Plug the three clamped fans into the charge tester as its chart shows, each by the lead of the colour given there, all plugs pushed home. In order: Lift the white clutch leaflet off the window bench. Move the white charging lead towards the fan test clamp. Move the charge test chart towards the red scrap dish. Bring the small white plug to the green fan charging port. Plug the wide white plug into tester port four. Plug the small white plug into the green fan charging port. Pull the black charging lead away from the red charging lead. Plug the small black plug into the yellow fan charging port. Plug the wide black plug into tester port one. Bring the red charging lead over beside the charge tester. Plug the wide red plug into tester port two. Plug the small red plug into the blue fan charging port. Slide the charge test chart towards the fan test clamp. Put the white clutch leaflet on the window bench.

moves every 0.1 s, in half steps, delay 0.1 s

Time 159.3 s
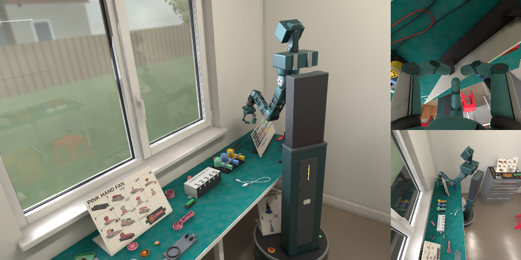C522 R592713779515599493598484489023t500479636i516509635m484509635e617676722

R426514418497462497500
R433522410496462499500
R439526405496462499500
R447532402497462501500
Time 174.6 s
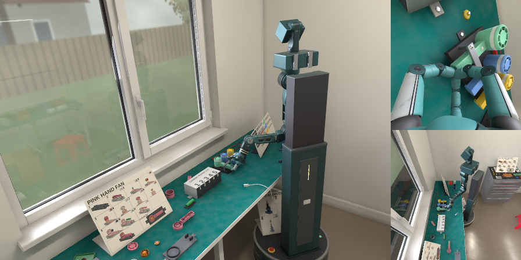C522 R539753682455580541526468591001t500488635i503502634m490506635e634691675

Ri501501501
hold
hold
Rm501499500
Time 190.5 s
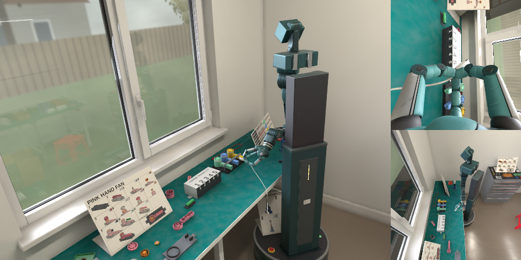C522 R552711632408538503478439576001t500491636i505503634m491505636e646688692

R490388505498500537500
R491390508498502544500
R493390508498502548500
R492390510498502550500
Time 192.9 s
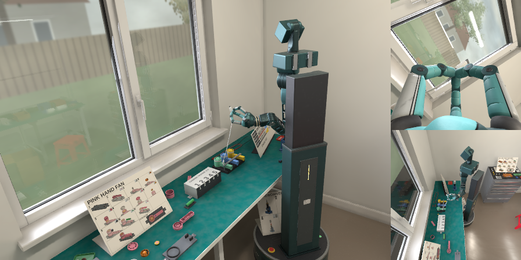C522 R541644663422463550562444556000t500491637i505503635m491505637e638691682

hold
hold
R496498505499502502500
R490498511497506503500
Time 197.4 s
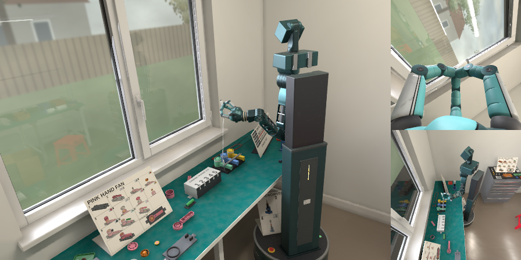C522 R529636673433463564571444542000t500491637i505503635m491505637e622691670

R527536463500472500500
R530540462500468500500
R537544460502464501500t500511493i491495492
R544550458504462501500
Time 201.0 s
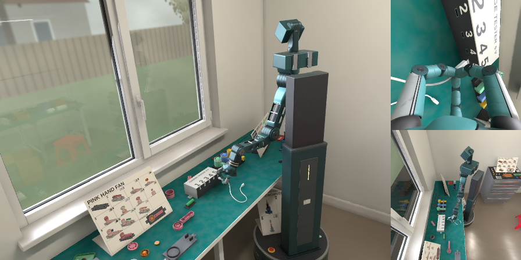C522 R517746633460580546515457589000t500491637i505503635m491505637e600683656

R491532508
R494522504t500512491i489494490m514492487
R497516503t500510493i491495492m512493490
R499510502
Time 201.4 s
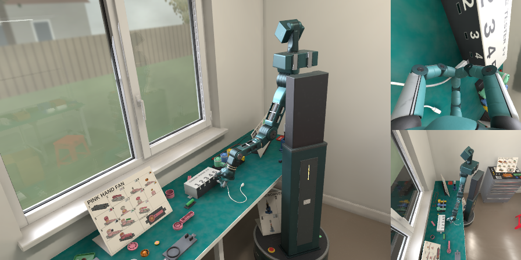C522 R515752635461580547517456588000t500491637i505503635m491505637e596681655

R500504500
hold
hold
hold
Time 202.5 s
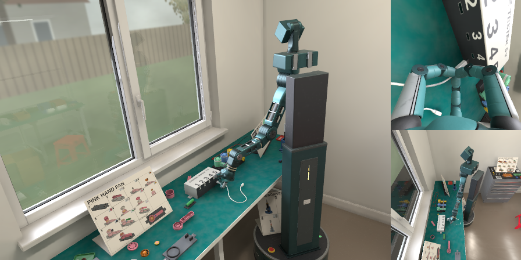C522 R515753635461580546517457589000t500491637i505503635m491505637e595681655

R490500503503502499500
R490500503503502499500
R490500503503500499500
R492500504503500499500
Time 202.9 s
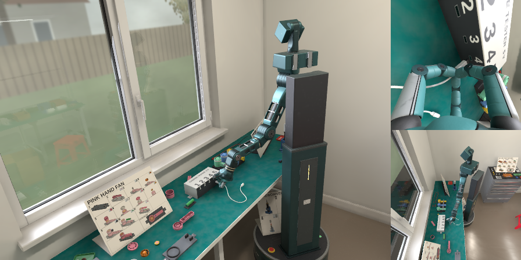C522 R512753636462579549517455587000t500491637i505503635m491505637e592679654

R496502505
R496502505
R498502506
R498502506
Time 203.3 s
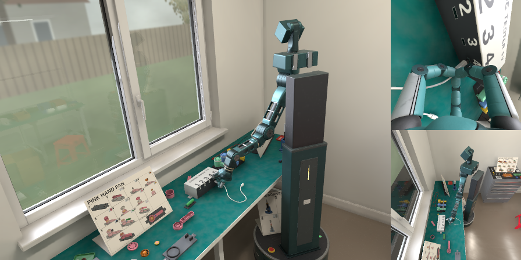C522 R511754637463578549517453587000t500491637i505503635m491505637e590678653

R499502504
R496500505
R494500506t500512492i490494491m513492489
R491498508t500513491i488493490m515491487
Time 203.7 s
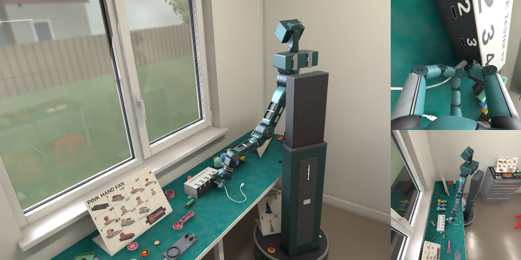C522 R511754638463579549517454587000t500491637i505503635m491505637e590678654

R489498509t500514490i487493488m516491485
R485498512
R485498514
R484498516
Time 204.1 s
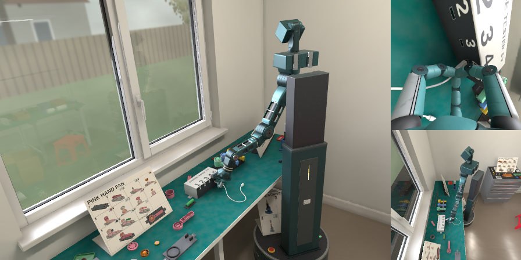C522 R510754638463579549517454587000t500491637i505503635m491505637e589677654

R482498515
Rm516491486
hold
hold
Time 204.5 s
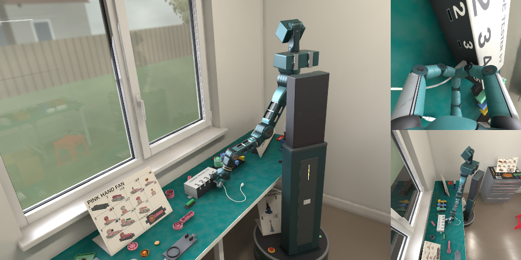C522 R509754639463579549517454587000t500491637i505503635m491505637e589677654

hold
hold
hold
hold
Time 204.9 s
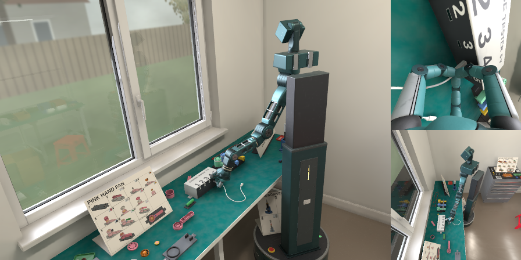C522 R509754639463579549517454587000t500491637i505503635m491505637e589677654

hold
hold
hold
hold
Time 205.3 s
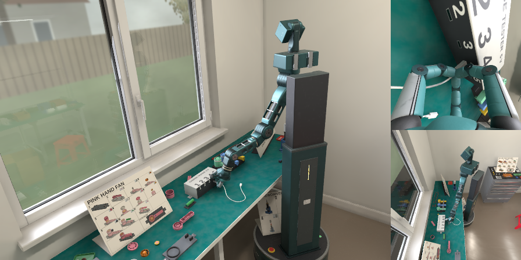C522 R509754639463579549517454587000t500491637i505503635m491505637e589677654

hold
hold
R497500501500500500500
hold
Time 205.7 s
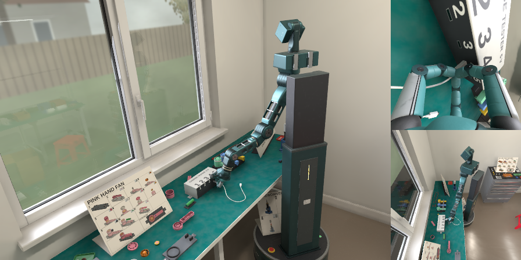C522 R509754639463579549517454587000t500491637i505503635m491505637e589677654

hold
R499500504
R500500500
hold
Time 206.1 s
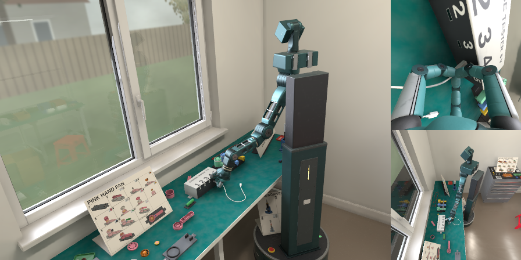C522 R509754639463579549517454587000t500491637i505503635m491505637e589677654

hold
hold
hold
R497500501t500512491i489493490m515492487
R494498506t500504495i497498495m506496492
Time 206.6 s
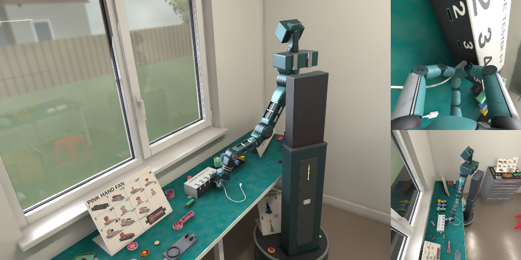C522 R509754639463579549517454587000t500491637i505503635m491505637e589677654

R490498509501500503500t500493499i508504500m496502498
Rt500488500i512507501m491505499
Rt500488502m490506501
R497500503t500493501i509505503m491505502
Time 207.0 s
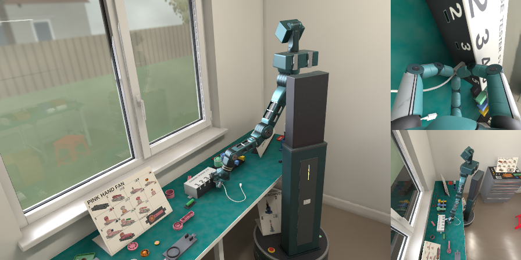C522 R508754640462578550517453587013t500483636i510506634m487508635e588677654

R496498505t500499500i510506504m496502501
Rt500501499i511506505m499500500
Ri511507505m501499500
Ri512507506
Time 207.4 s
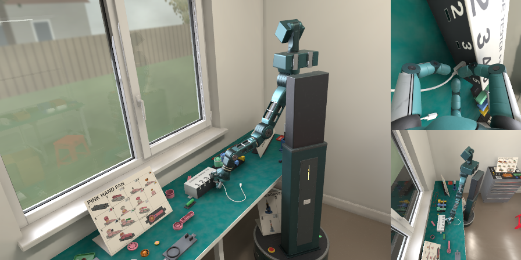C522 R509754640462578550517453587021t500479637i512507633m481511637e589677654

R494494504i513507506
R494490504i513508506
R494484504i514508506
R499478502i512507505
R503472497
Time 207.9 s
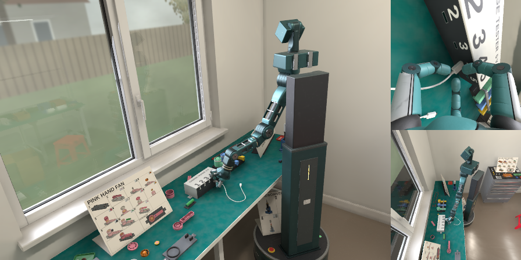C522 R509752640462578550518453587027t500480636i521512637m482510637e589678654

R506468494i501501501
R507468492i493496498
R508478494i491495497
R503486497
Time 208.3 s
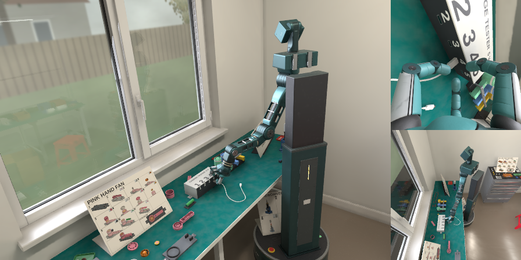C522 R509745639462578550518454587030t500480636i525515640m482510637e592679655

R500494500i496498498
hold
hold
hold
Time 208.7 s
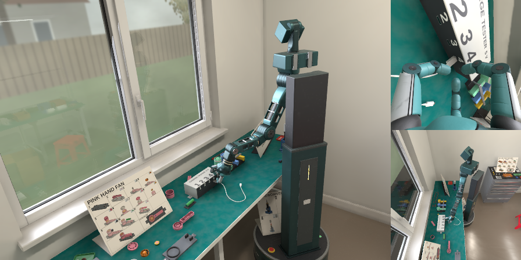C522 R510744639462578550518453587025t500480636i518511637m482510637e593680655

B498500500
B490500500
B478500500
B465500500
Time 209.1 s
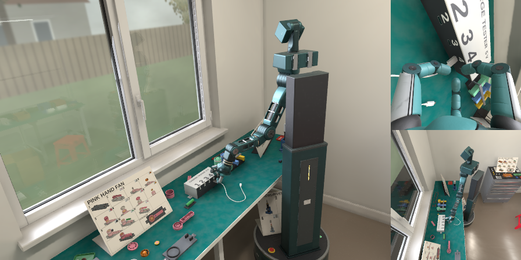C522 R510744638462578549517454587025t500480636i518510637m482510637e593680654

B455500500
B446500500
B440500500
B437500500
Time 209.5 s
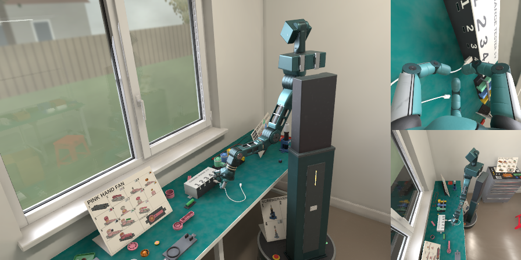C522 R515744619462578550518453587025t500480636i518510637m482510637e597680636

B436500500
B437500500
B441500501
B448500501
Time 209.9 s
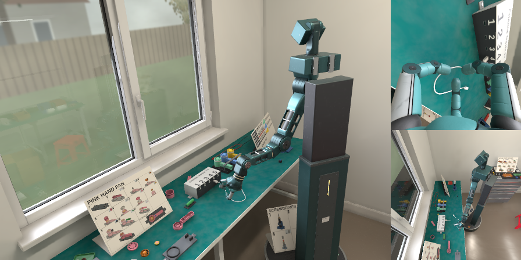C522 R521744592462578550518453587025t500480636i518510637m482510637e604680609

B456500500
B465500500
B477500500
B490500500
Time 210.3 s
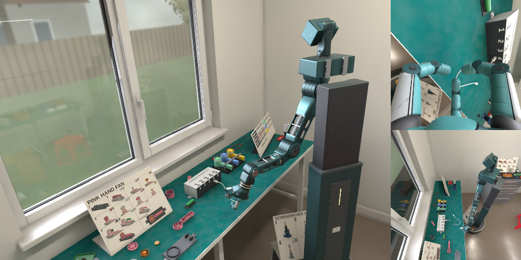C522 R526744572462578550518453587025t500480636i518510637m482510637e609680589

hold
hold
R502502513497506501500 B500500500
R507504522496512501500
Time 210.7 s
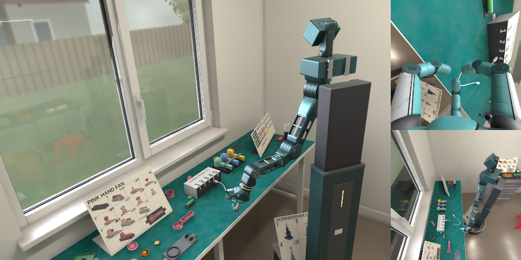C522 R526744570462578550517453587025t500480636i518510637m482510637e609680587

R515508537493522502500
R519510557490532503500
R521512575489540502500
R523514582488544504500
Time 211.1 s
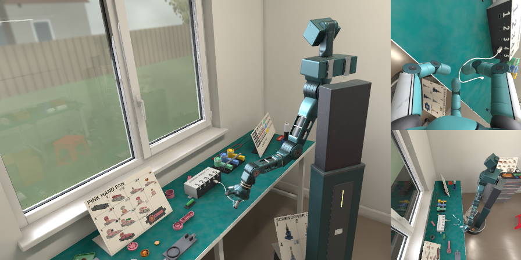C522 R529745578469580551532458585025t500480636i518510637m482510637e612682591

R523514580488544504500
R525512576486542504500
R525510574489542502500
R525510574489540502500
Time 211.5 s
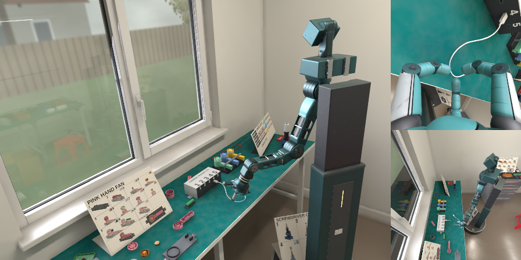C522 R534748594482584551556466576025t500480636i518510637m482510637e618685598

R525508574488540504500
R525508574488542504500
R529508575487544502500
R530508572487544502500
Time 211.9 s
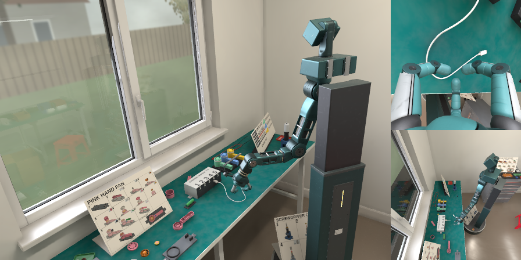C522 R541750612497589545580476555025t500480636i518510637m482510637e622687604

R531508565489540502500
R525506557490536503500
R519504543493528502500
R514502528497518503500
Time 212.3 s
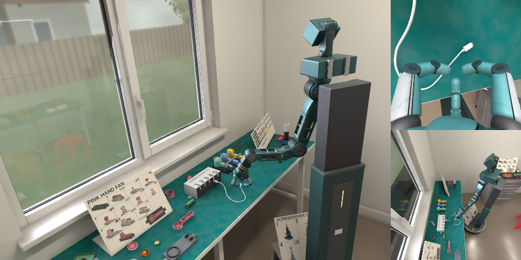C522 R547752624506593536593481533025t500480636i518510637m482510637e625688608

R508500513499508502500
hold
hold
hold
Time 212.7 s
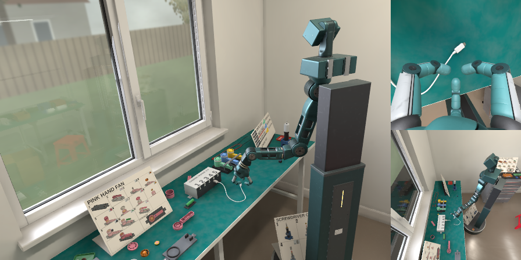C522 R550752629509594532596483522025t500480636i518510637m482510637e627689609

hold
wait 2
R497510509501498498500t500501500i499499500m501499500
R491520520503494499500t500502498i495497497m505497497
R486532533504490499500t500501500i498499500m502499500
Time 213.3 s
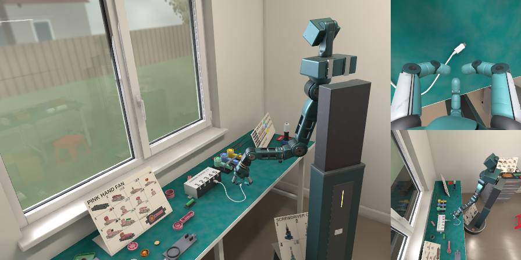C522 R549753630509594533596482523024t500480636i518510637m482510637e626688609

R486540540506486500500t500501499i497498498m503498498
R490538530504490499500t500505498i493496496m507496496
R495532515502494501500t500500501i499500500m501500500
R498522506t500503499i495497498m505497498
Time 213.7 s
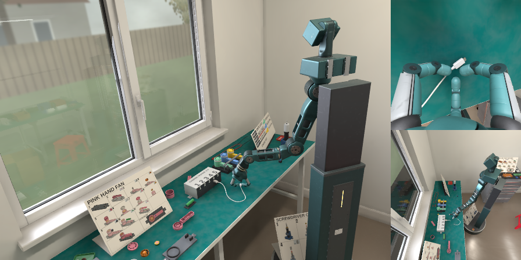C522 R547761637507593537594481529016t500482635i514508635m486508635e622687611

R499516502t500500502i501501503m499501503
R500508500507500498500t500504501i498499502m502499502
R502504501516500497500i498499502m502499502
R502504501523500495500t500505500
